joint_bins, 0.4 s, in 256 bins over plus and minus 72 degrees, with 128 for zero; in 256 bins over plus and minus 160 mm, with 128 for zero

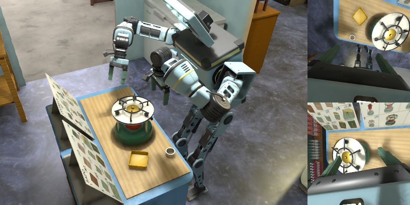R joints 118 45 -87 109 90 -68 53, 522 -128 318, 36 37 -86, 28 -92 -28, 110. L joints 123 40 -70 102 -71 115 -111, 426 200 415, 0 0 -100, 0 -100 0, 110. Torso joints 473. Base. Camera 937 1118 1247, -36 -68 -64, -89 45 2

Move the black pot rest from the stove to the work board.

135 127 127 128 142 104 139 255 128 128 128 128 128 128 128 255 128 128 128 128
